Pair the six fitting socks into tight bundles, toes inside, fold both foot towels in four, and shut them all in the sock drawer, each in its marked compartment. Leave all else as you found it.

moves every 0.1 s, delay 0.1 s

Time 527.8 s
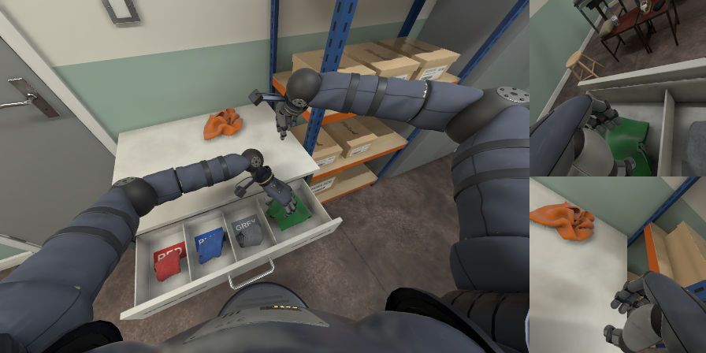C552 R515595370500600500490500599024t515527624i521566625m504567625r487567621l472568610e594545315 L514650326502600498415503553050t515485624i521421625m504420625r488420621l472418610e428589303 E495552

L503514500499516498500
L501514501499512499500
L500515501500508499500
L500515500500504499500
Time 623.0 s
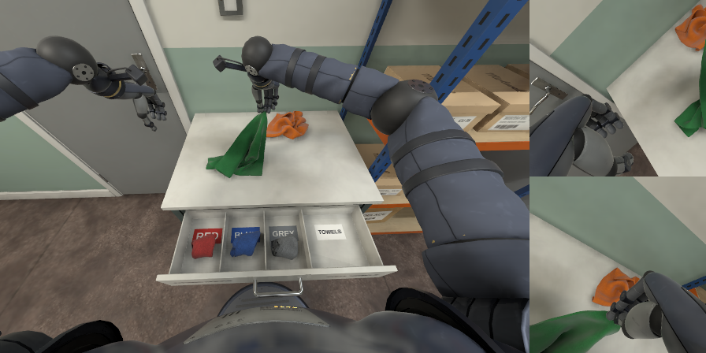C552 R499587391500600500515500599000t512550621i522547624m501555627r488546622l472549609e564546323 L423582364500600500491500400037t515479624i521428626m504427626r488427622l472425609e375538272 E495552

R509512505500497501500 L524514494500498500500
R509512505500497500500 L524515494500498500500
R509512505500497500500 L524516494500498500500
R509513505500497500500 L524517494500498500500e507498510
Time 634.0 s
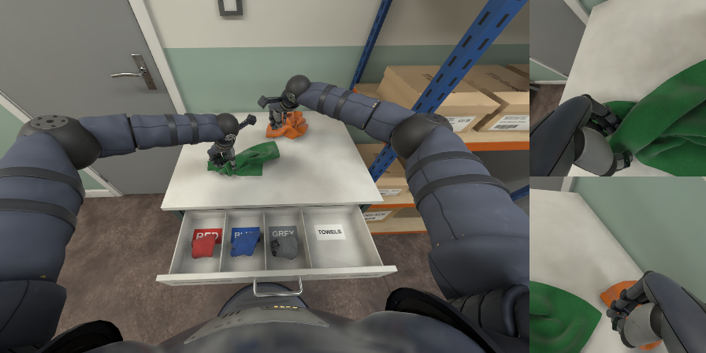C552 R512611398500600500462500593000t513545620i522551626m504550625r488550622l472553609e579559321 L468629364515598484567478429024t515474625i521435626m504435626r488433622l472431609e415553307 E495552

Lt500495500i500507500m500506500r500505500l500505500
L499501501501500501500t500495500i500507500m500506500r500505500l500505500
L499501501502500501500t500494499i500507499m500506499r500505500l500505500
L499501501502500502500t500494499i500507499m500506499r500506500l500505500
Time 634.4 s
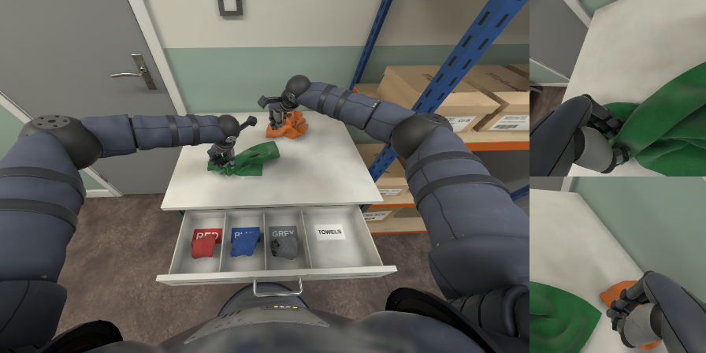C552 R512611398500600500462500593000t513545620i522551626m504550625r488550622l472553609e579559321 L467630365513598487568481429010t515468625i521443626m504443626r488440622l472438609e415553308 E495552

Lt500494500i500507500m500506500r500506500l500505500
Ri500498500m499500500 L499500501501500501500m500506500r500506500l500505500
L499501501502500501500t500498499i500508498m500507499r500506500l500505500
L499501501502500501500t500495498i500507498r500507500l500506500
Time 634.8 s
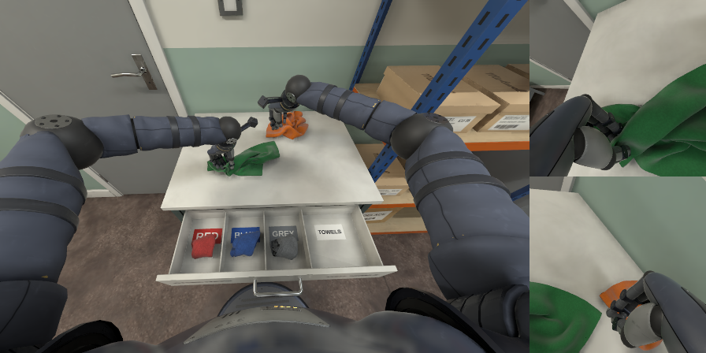C552 R512611398500600500462500593000t513545620i523551626m503550626r488550622l472553609e579559321 L466630365511599489568484428007t515469626i521446627m503447627r487448622l472444609e415553308 E495552

L499501500501500501500t501479494i499512496m501506497l500507500
Lt503465487i498517493m501508495
Rm501500500 L500500500t505457479i497523489m501511493
Lm501513493
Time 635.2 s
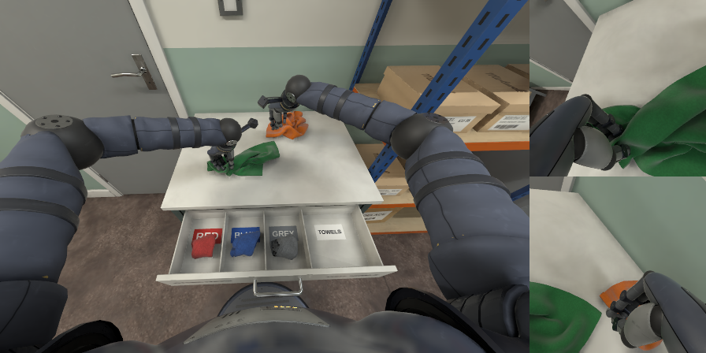C552 R512611398500600500462500593000t513545620i523550626m503550626r488550622l472553609e579559321 L466630365510599490568486428004t515466625i521448626m503447627r487452622l472451609e416553308 E495552

hold
Ri499498499 Lt504460480
Lt504460480i497524489
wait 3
L498497501501501501500
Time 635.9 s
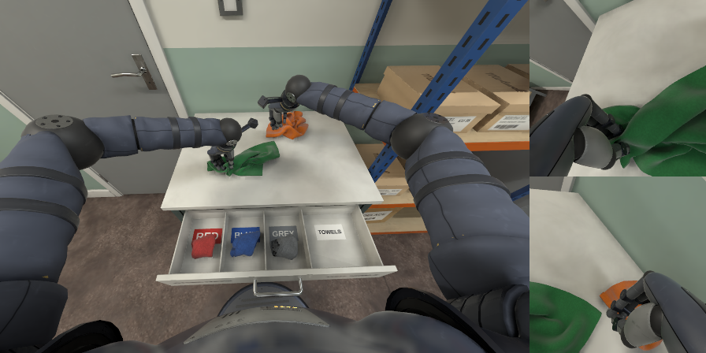C552 R512611398500600500462500593000t513545620i522550625m504550626r488550622l472553609e579559321 L466630365510599490568486428002t516465625i521447626m501448626r487453622l472451609e416553308 E495552

L497493502501502502500
L496491503501502501500
L496491504501502501500
L495491504502502501500
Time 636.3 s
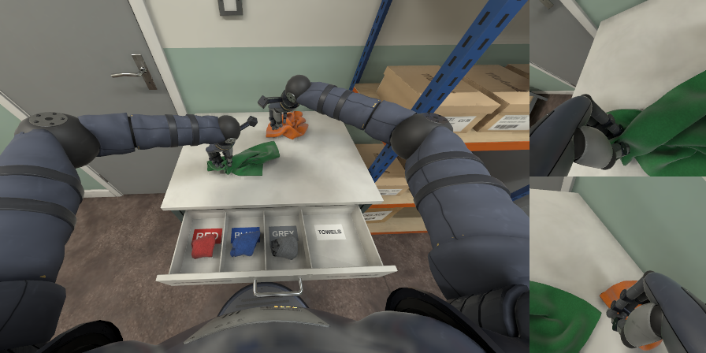C552 R512611398500600500462500593000t513545620i522550625m504550626r488550622l472553609e579559321 L464627367508599491566488426002t516465625i521447626m501448626r487453622l472451609e415551307 E495552

L495491504502502502500
Ri500498499 L494492505502503502500
L493493506501503501500
L493493506501503501500
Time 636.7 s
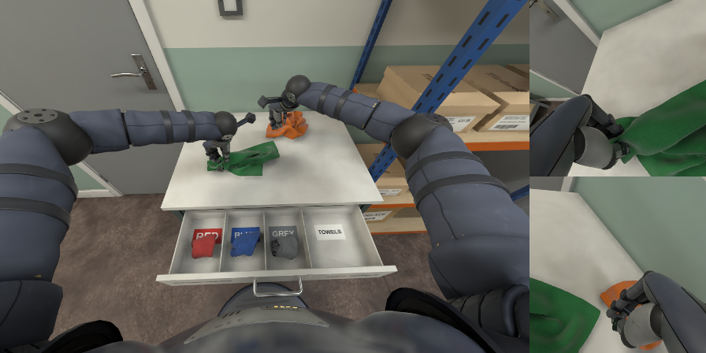C552 R512611398500600500462500593000t513545620i522550625m504550626r488550622l472553609e579559321 L462624369505600493564492423002t516465625i521447626m501448626r487453622l472451609e413549307 E495552

L493493506502503501500
L492494506502503501500t504460480
Ri499498500 L492495506501503501500
L493495506501502501500
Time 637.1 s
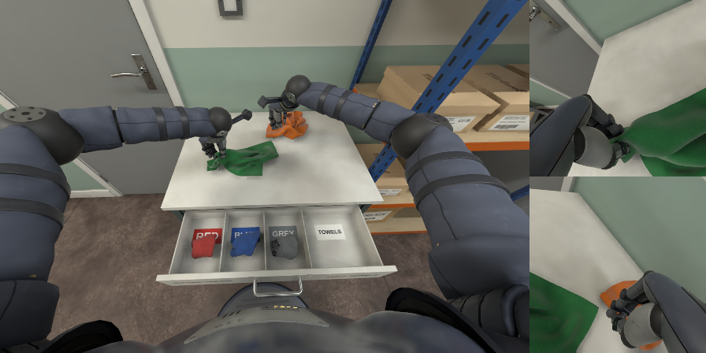C552 R512611398500600500462500593000t513545620i522550625m504550626r488550622l472553609e579559321 L458621372503600495560494420002t516464625i521447626m501448626r487453622l472451609e411548306 E495552

L493496507502502501500
L493496506502503501500
Ri500497499 L493497505
hold
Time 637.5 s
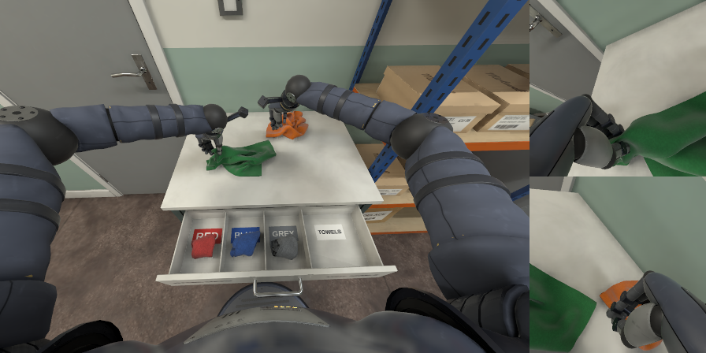C552 R512611398500600500462500593000t512544620i522550626m504550626r488550622l472553609e579559321 L455619375502600497558497418002t516464625i521447627m501448626r487453622l472451609e409547305 E495552

hold
hold
hold
R498501501500501500500r500501500 L498497504500503501500e501495500
R496504502t498493501i500503501m500506500r499506500l499506500 L496494508501506501500
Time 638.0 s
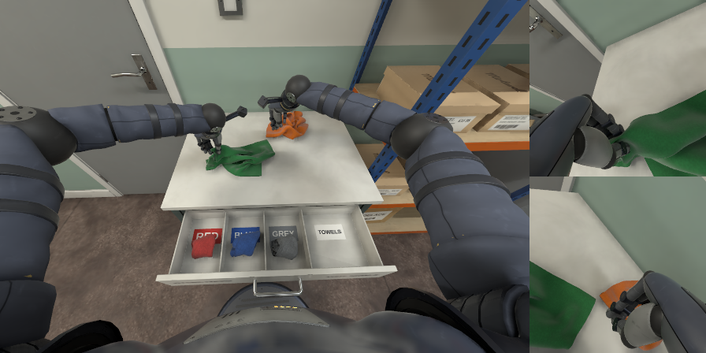C552 R511611399500600500463500593000t512544620i522549625m504550626r488551622l472553609e579560321 L455619376501600497556497417002t516464625i521447627m501448626r487453622l472451609e409547305 E495552

R495506503500502500500t498481502i500514502m499514501r499514501l499513501 L494492510501506500500
R494506503501502500500t499475501i500519501m499522500r500517500l499519500 L493492511501507500500
R493505504501502500500t501481501i500519500m500516500r500517499l501513500 L493491512501508500500
R493506504501502500500i499513498m501510499l501508499 L493491512501508500500
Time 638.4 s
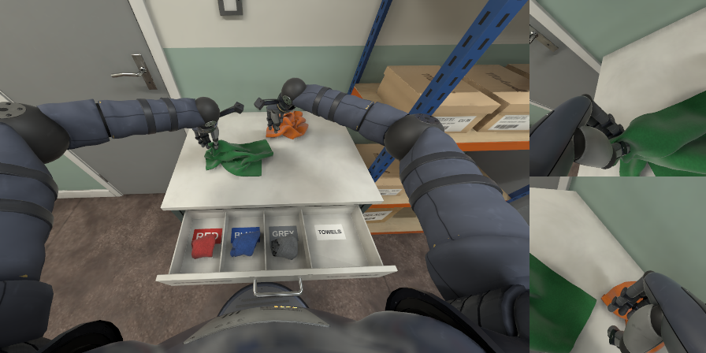C552 R509613400500600500465500594032t511521622i522566627m503571626r487569622l471571610e576561321 L452615380501600498547498412002t517464625i521446627m501448626r487453622l472451609e407545304 E495552

R493506503501502500500t502497501l501506499 L494491513501508500500
R494506504500502501500t502500501i499503499 L494491513501508500500
R494506504500502501500 L493491512501507500500
R494506503501502500500t501501501 L493492511501507501500
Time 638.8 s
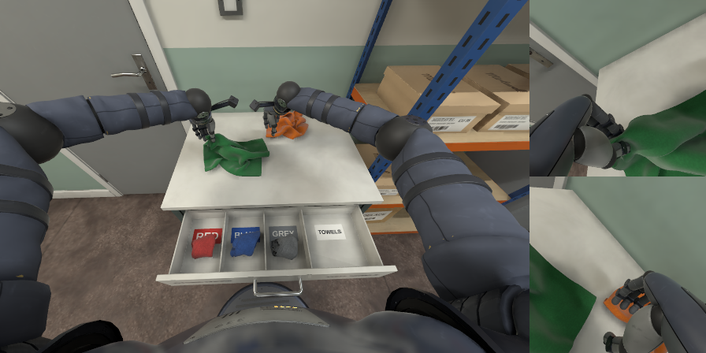C552 R506616402499600501468499595040t513518623i521573626m504574625r487574621l472577609e572562322 L449612386500600499536499407002t517464625i521446627m501448626r487453622l472451609e406545303 E495552

R495505503501502500500 L494493510501506501500
R496504503500502500500t501501501 L496494509501505500500
R497503501 L498496505501503500500
Rt501501501m500499500
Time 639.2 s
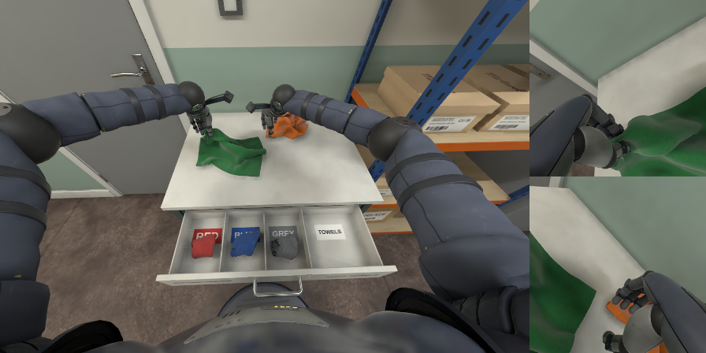C552 R504618403499600501470499596040t514519624i521574626m504575625r487574621l472577609e569563322 L447609390500600500530500404002t517464625i521446627m501448626r487453622l472451609e406545303 E495552

L500499500500501500500i498526488
hold
hold
hold
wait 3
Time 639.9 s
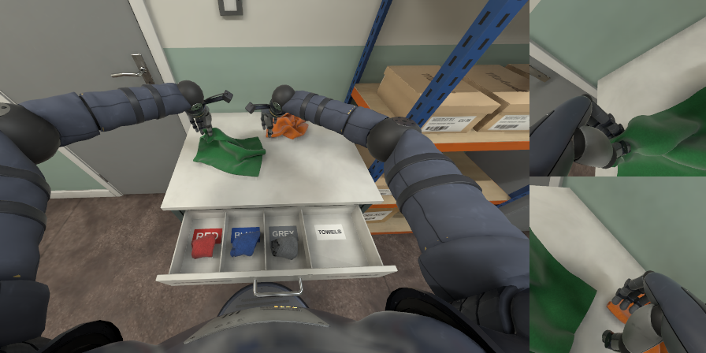C552 R504618403500600501470499596038t514520624i521574626m504574625r487574621l472577609e569563322 L447609390500600500529500404002t518464625i521446627m501448626r487453622l472451609e406545303 E495552

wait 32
R500503500
R500508500e501509500 L500499499e501500499
R500512500e501515500 Le500504499
R501514500e501517500 Le500508499
R500514500e501515500 Le499508499
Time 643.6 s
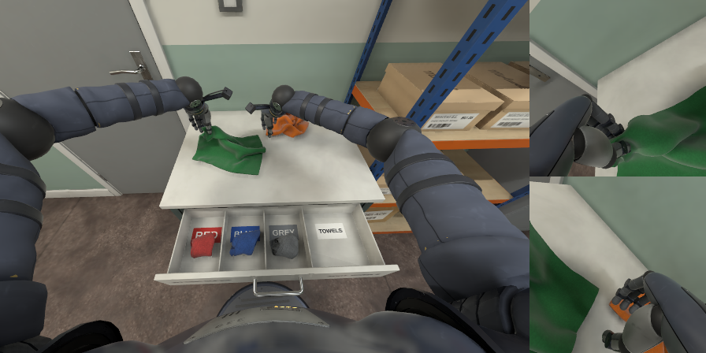C552 R504618403499600501470499596038t514520624i521574626m504574625r487574621l472577609e569564322 L447605390499600500529500404002t518464625i521446627m501448626r487453622l472451609e405542302 E495552

R500515499e500514500 L500500500e500508499
R500511500e500511500 Le500506500
R500506500e499508500 L500500500
Re500502500
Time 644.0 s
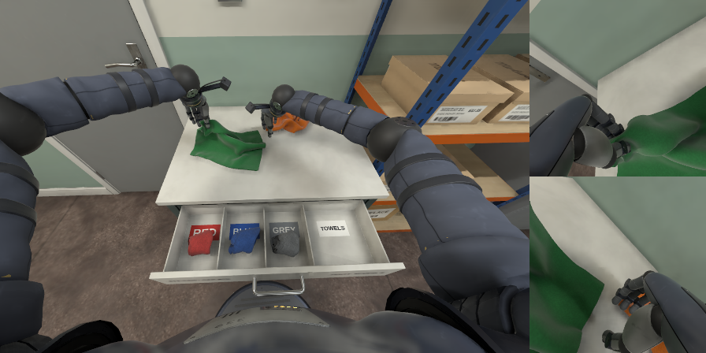C552 R504618403500600501470499596038t514520624i521574626m504574625r487574621l472577609e569564322 L447599390500600500529500404002t518464625i521446627m501448626r487453622l472451609e405539302 E495552

hold
hold
hold
hold
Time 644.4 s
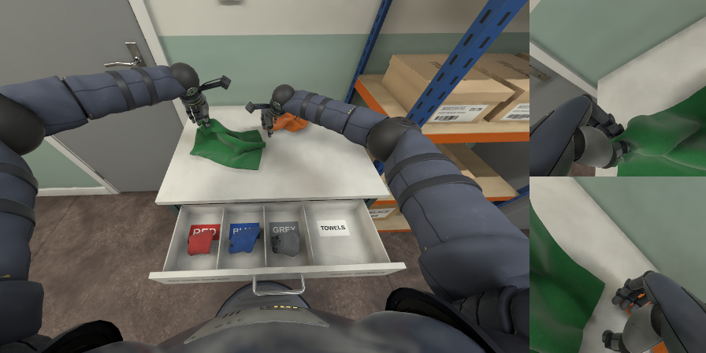C552 R504618403500600501470499596038t514520624i521574626m504574625r487574621l472577609e569563322 L447599390500600500529500404002t518464625i521446627m501448626r487453622l472451609e405539302 E495552

hold
R496500504
R491500507
R486501508501499500500
R485501509
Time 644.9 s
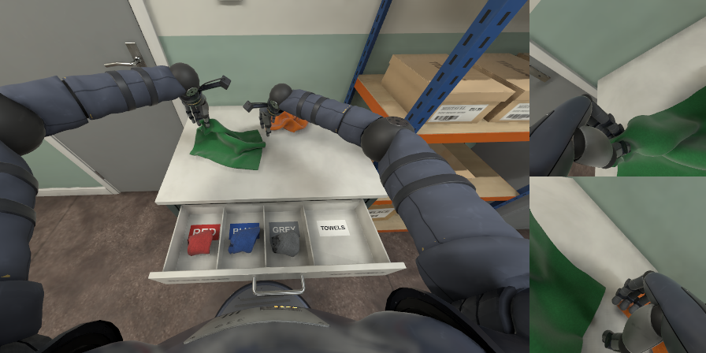C552 R501618406500600502470498595038t514520624i521574626m504574625r487574621l472577609e564563323 L447599390500600500529500404002t518464625i521446627m501448626r487453622l472451609e405539302 E495552

R485501509
R484501509500499500500
R483502510
R483503509
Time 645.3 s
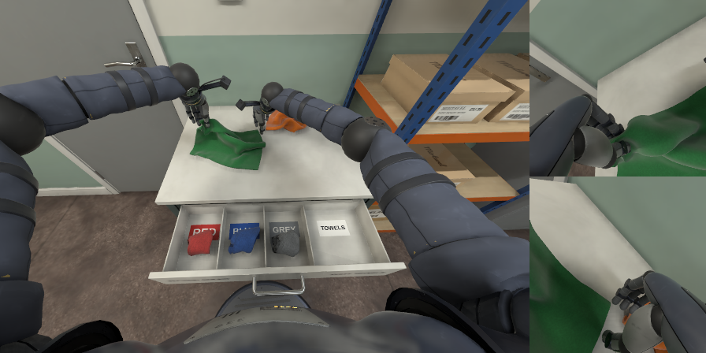C552 R493619410500600501469499595038t514520624i521574626m504574625r487574621l472577609e551564323 L447599390500600500529500404002t518464625i521446627m501448626r487453622l472451609e405539302 E495552

R485504508
R487506506
R492509504
R497512502
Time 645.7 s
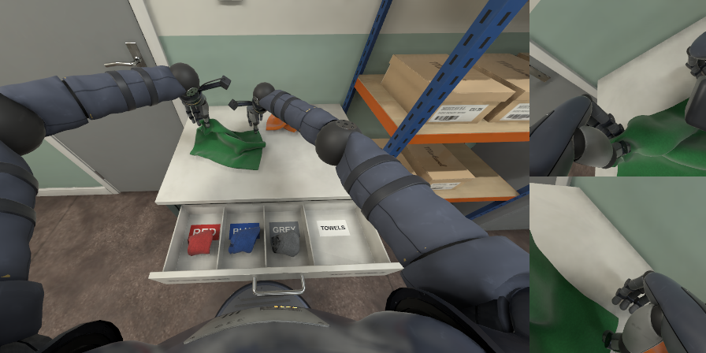C552 R488622412499600501469498595038t514520624i521574626m504574625r487574621l472577609e538564321 L447599390500600500529500404002t518464625i521446627m501448626r487453622l472451609e406539302 E495552

R500508501
R500503500
hold
hold
hold
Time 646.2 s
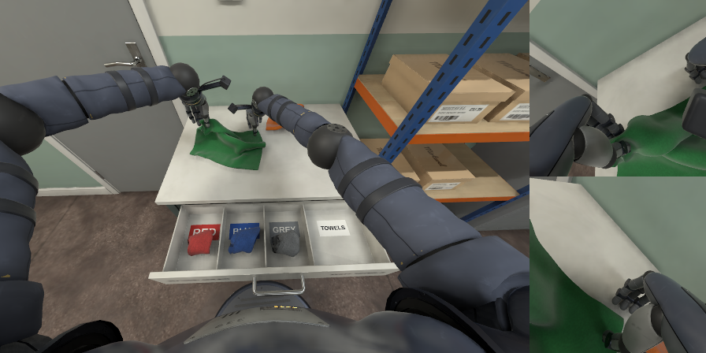C552 R488624413500600502469498595038t515520624i521574626m504574625r487574621l472577609e536566320 L447599390500600500529500404002t518464625i521446627m501448626r487453622l472451609e405539302 E495552

hold
R501502500
R500503500
R500504500
R500505500t501499500
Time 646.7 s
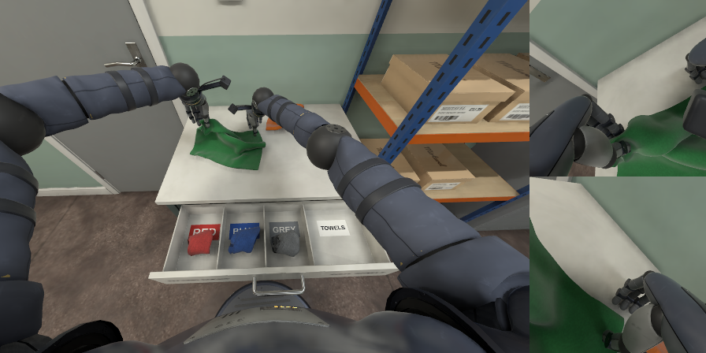C552 R488624413500600502469498595038t515520624i521574626m504574625r487574621l472577609e535566320 L447599390500600500529500404002t518464625i521446627m501448626r487453622l472451609e405539302 E495552

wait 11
Rt501498501
hold
hold
hold
hold
hold
hold
hold
Rt500497500
hold
hold
hold
hold
hold
hold
Rt501497500
hold
hold
hold
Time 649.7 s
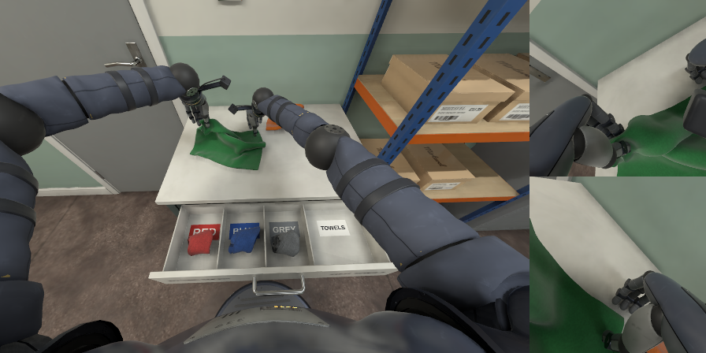C552 R488624413500600502469498595039t515520624i521574626m504574625r487574621l472577609e535566320 L447599390500600500529500404002t517464625i521446627m501448626r487453622l472451609e405539302 E495552

Rt500502501i500495500m500496500r500496500l500495500
R500504499t500503501i500494500m500495500l500494500
R500504498t500504500i500494500m500495500r500496500l500494500
R501505498t500505500i500494500m500495500r500496500l500495500
R501505498t501505500i500494500m500495500r500496500l500495500
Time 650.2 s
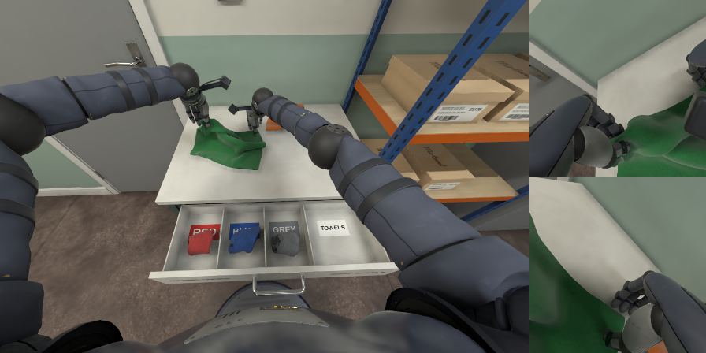C552 R488624412500600502469498595029t514523624i521566626m504567625r487569621l472569609e537566321 L447599390500600500529500404002t517464625i521446627m501448626r487453622l472451609e405539302 E495552

R501505497i500494500m500495500r500496500l501495500
R501505498t501505500i500494500m500495500r500496500l501495500
R501505498t501505500i500494500m500495500r500496500l500495500
R501505498t500505500i500494500m500495500r500496500l500496500
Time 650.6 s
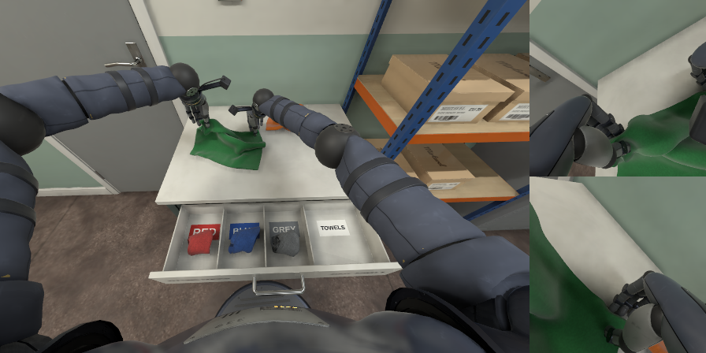C552 R488624411500600502469498595017t514528624i521559626m504561626r487564621l473563609e541566321 L447599390500600500529500404002t517464625i521446627m501448626r487453622l472451609e405539302 E495552

R501506498t501505500i500493500m500494500r500496500l500496500
R501505498t501505500i500493500m500494500r500496500l500496500
R501505498t501506500i500493499m500494500r500496500l500496500
R501506498t501506500i500493498m500494500r500495500l500495500
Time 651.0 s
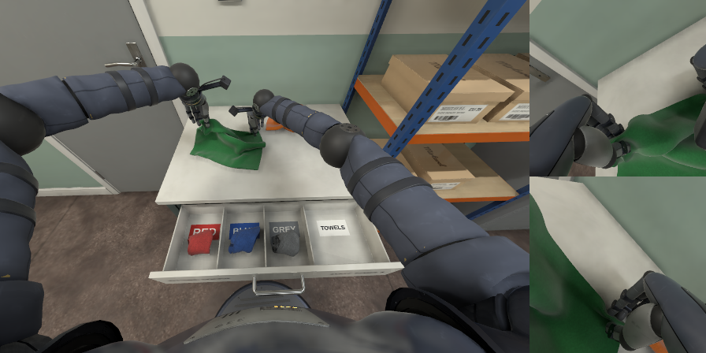C552 R489624410500600502469498595005t515532625i521552626m504554626r487559621l472558609e544566322 L447599390500600500529500404002t517464625i521446627m501448626r487453622l472451609e405539302 E495552

R501505498t500506499m500494499r500495500l500495500
R501505498t501504499i499496499m500498499r500493500l500493500
Rt502517495i498489496m501495497r500492500
Rt504530488i497482492m501491495
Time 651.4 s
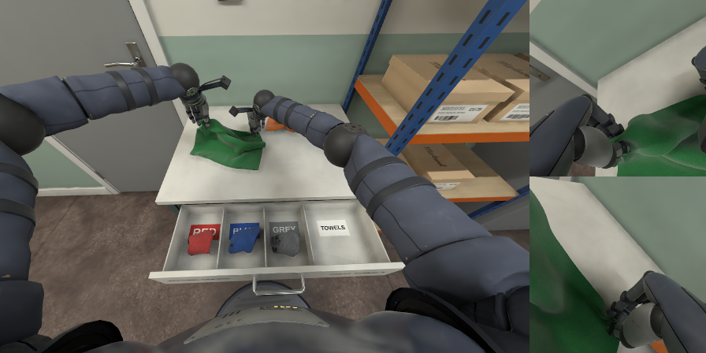C552 R489624409499600502469498595002t514534625i521551626m504551626r487550622l472550609e546566322 L447599390500600500529500404002t517464625i521446627m501448626r487453622l472451609e405539302 E495552

Rt506538481i497477489m501489494
Rm501489494
Rm501489494
hold
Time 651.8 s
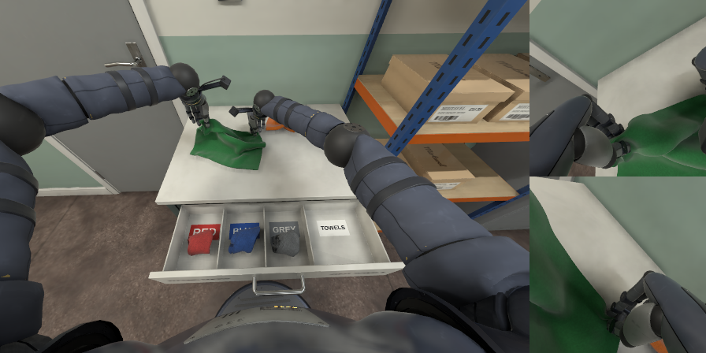C552 R489624409499600502469498595000t514536624i522550626m506550626r487547621l472549609e546566322 L447599390500600500529500404002t517464625i521446627m501448626r487453622l472451609e405539302 E495552

hold
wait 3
R502500499 L500500503
R504496498 L499500505
R505493498499501500500 L499501506
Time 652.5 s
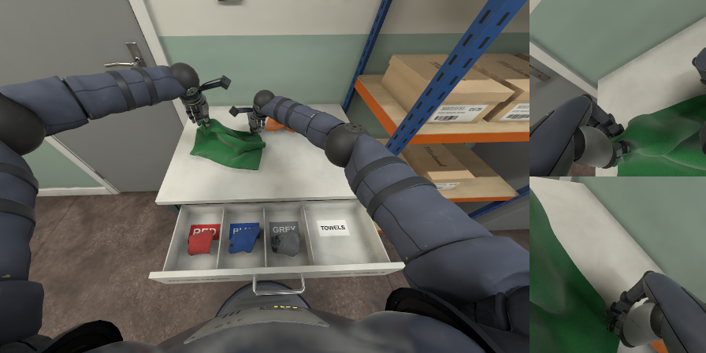C552 R490624409500600502469498595000t514536624i522550626m507550626r487547621l472549609e548566322 L447599391500600500529500404002t517464625i521446627m501448626r487453622l472451609e406539302 E495552

R504490497 L499500505
R504489497 L498499506
R505490497499500500500 L497500506500501500500
R505491498499501500500 L497501507
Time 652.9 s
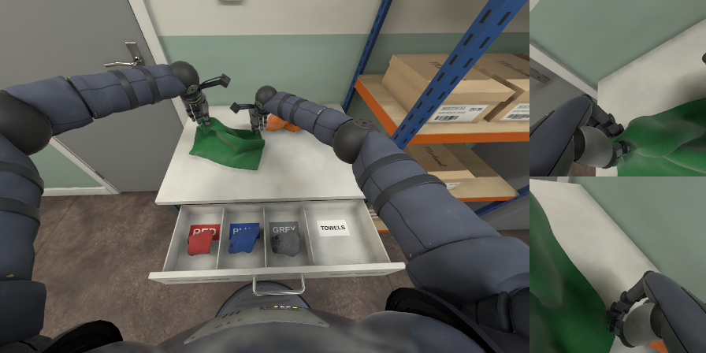C552 R492620408500600501470499595000t514536624i522550626m507550626r487547621l472549609e552564323 L446599393500600500529500404002t517464625i521446627m501448626r487453622l472451609e407540303 E495552

R506491498 L498501508500501500500
R506492497499501500500 L498503508500502500500
R507493497499501500500 L498505508500502500500
R508493498500502500500 L497508509500502500500
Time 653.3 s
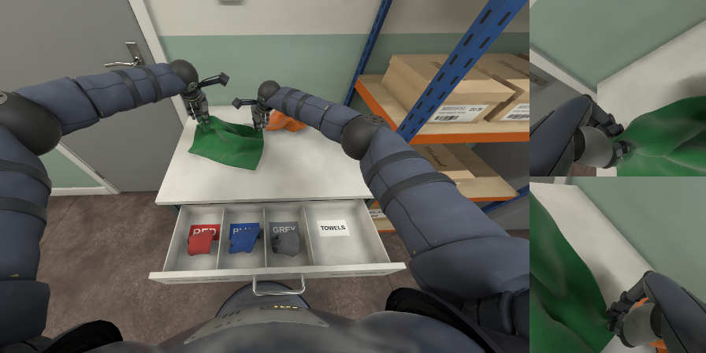C552 R494616407500600500471500596000t514536624i522550626m507550626r487547621l472549609e556562323 L445600396500600500526500404002t518464625i521446627m501449626r487453622l472451609e409542304 E495552

R509493498500502500500 L497511510500502500500
R509494498500502500500 L497513509501502500500
R507495498 L497513508501503500500
R506496498500501500500 L497512507
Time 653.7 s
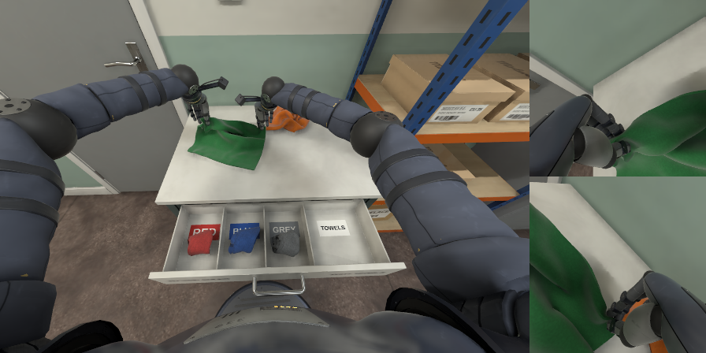C552 R498614406499600500474500597000t514536624i522550626m507550626r487547621l472549609e560560323 L444605400500600500523500403002t518464625i521446627m501449626r487453622l472451609e411546306 E495552

R505497498499501500500 L498512506500501500500
R505498498 L499511505500501500500
R504498498 L499512504
R503498498 L498512504
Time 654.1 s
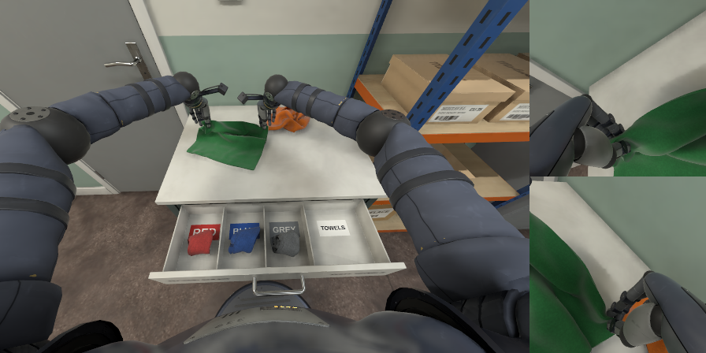C552 R500612405500600499475500597000t514536624i522550626m507550626r487547621l472549609e563559323 L443611403500600499521499402002t518464625i521446627m501449626r487453622l472451609e414550307 E495552

R502498499 L498511504
R502499499 L499511504e505505502
R502499499 L499511503e505502502
R503499499 L499511502e504506502
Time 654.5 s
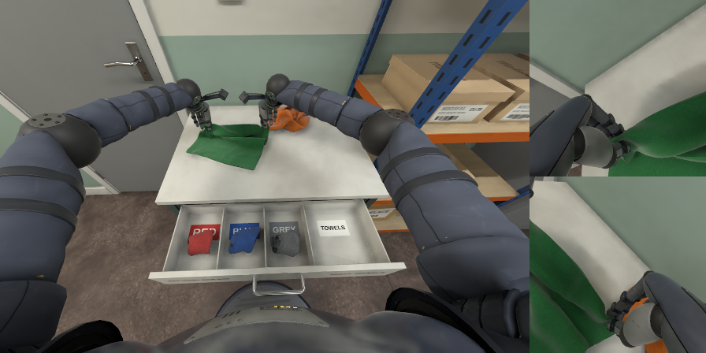C552 R501612405500600499475500597000t514536624i522550626m507550626r487547621l472549609e564559323 L442617405500600500521500402002t518464625i521446627m501449626r487453622l472451609e416553308 E495552

L499510502e504507502
R501499499 L499510501
L500509501
L500506500
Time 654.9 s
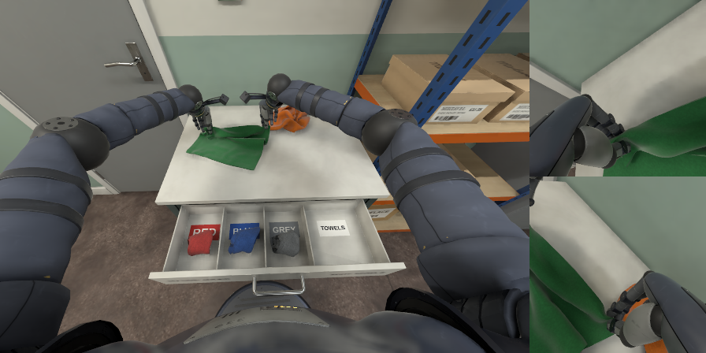C552 R502612404500600499475500597000t514536624i522550626m507550626r487547621l472549609e565559323 L442621406500600500521500402002t518464625i521446627m501449626r487453622l472451609e417555308 E495552

hold
hold
L499500501
L499500502t501468485i498520491m503507495r500496500l499496500
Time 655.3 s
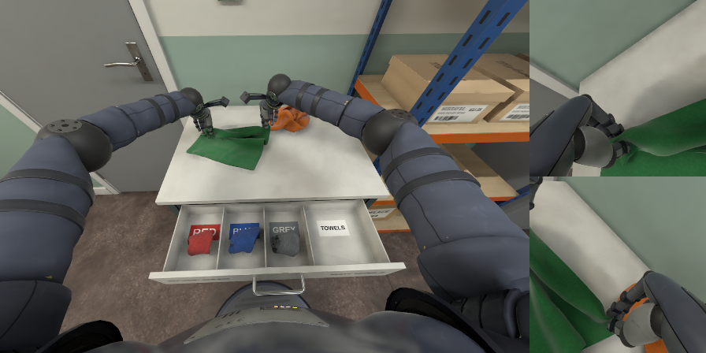C552 R502612404500600499475501597000t514536624i522550626m507550626r487547621l472549609e565559323 L442621406500600500521500402002t518464625i521446627m501449626r487453622l472451609e418556309 E495552

L500501503t499489495i500503498m502495499r499487501l498487501
L500500503t497511499i499486499m501485500r499478500l499480501
L499500503t497517499i499483499m502485499r500477501l501481500
L499499503t497519500i499482498m502484499r501487499
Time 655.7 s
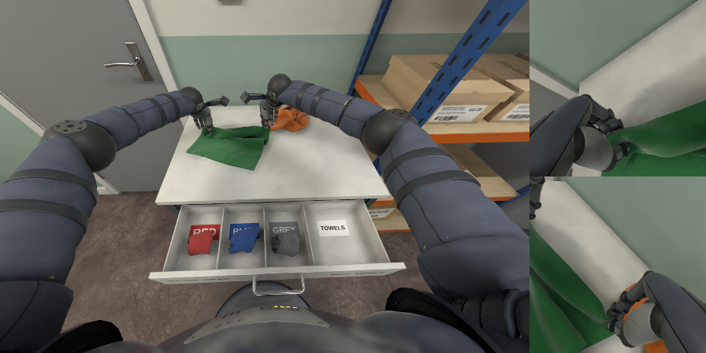C552 R502612404500600499475501597000t514536624i522550626m507550626r487547621l472549609e565559323 L441621407500600500522500402022t516472624i521434626m503435625r487431623l471432610e419556309 E495552

L500499503t499510500i499492499m501490500r501495499l501492499
R500500500501500500500 L499499504t500502500m500496500
L499499504i500502500
L499499503
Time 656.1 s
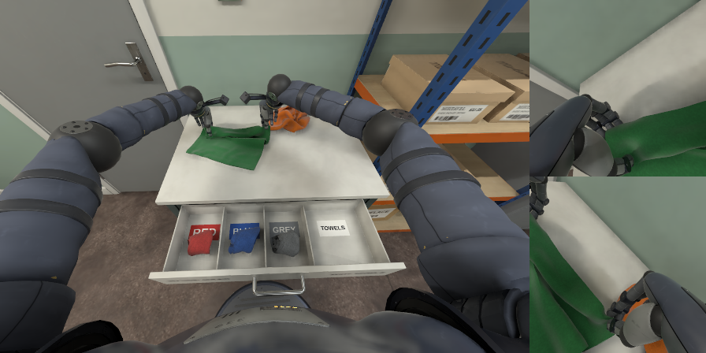C552 R502612404500600500475500597000t514536624i522550626m507550626r487547621l472549609e565559323 L441621409500600500521500402039t515480624i520426625m504427625r488427622l472424609e421557310 E495552

L500499503
L500500503
L500500502
L499500502
